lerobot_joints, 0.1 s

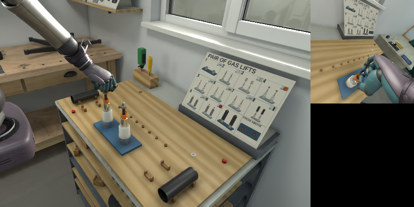R joints 27 16 50 126 109 -46 -52, 460 43 200, 13 12 -98, 64 -77 -1, 8, tips 18 31 107, 18 62 109, 6 45 63, -10 42 56, -22 42 51. Torso joints 718. Base. Camera 101 -680 629, 57 64 -52, 77 -64 5
{"j1.pos": 26.8, "j2.pos": 15.5, "j3.pos": 49.7, "j4.pos": 126.3, "j5.pos": 108.7, "j6.pos": -45.5, "j7.pos": -52.4, "grip.pos": 8, "thumb_x.pos": 17.7, "thumb_y.pos": 30.6, "thumb_z.pos": 106.7, "index_x.pos": 17.8, "index_y.pos": 61.6, "index_z.pos": 108.5, "middle_x.pos": 6.4, "middle_y.pos": 44.8, "middle_z.pos": 63.2, "ring_x.pos": -9.9, "ring_y.pos": 42.4, "ring_z.pos": 55.7, "little_x.pos": -21.9, "little_y.pos": 42.0, "little_z.pos": 50.6, "t1.pos": 718.1, "forward.pos": 0.0, "left.pos": 0.0, "turn_left.pos": 0.0}

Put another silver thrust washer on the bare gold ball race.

{"j1.pos": 26.3, "j2.pos": 16.3, "j3.pos": 49.3, "j4.pos": 126.5, "j5.pos": 107.5, "j6.pos": -45.6, "j7.pos": -51.2, "grip.pos": 0, "thumb_x.pos": 17.7, "thumb_y.pos": 33.7, "thumb_z.pos": 104.4, "index_x.pos": 18.6, "index_y.pos": 56.2, "index_z.pos": 105.8, "middle_x.pos": 6.4, "middle_y.pos": 44.9, "middle_z.pos": 63.2, "ring_x.pos": -10.4, "ring_y.pos": 41.9, "ring_z.pos": 56.4, "little_x.pos": -21.6, "little_y.pos": 42.0, "little_z.pos": 50.4, "t1.pos": 718.1, "forward.pos": 0.0, "left.pos": 0.2, "turn_left.pos": 0.0}
